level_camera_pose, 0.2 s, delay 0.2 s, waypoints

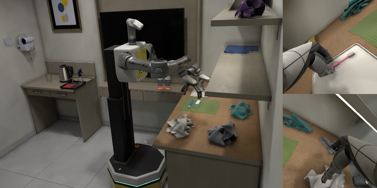R 320 675 1659, 0 100 0, 78 0 -62, 104, tips 9 -10 133, 25 112 135, 7 113 135, -11 113 131. L 552 849 2203, 2 100 -1, -93 2 38, 21, tips 16 -32 134, 25 -69 135, 6 -69 135, -11 -70 132. Base. Camera 887, -2 36 93, 100 7 0
R580669665500600500578500438104t500500500i500500500m500500500r500500500 L638712801502600499407502538021t500500500i500500500m500500500r500500500 B500500500

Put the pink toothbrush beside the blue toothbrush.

R580669664500600500579500439104 L638713800502600499407502538021t501499500i500501500m500501500
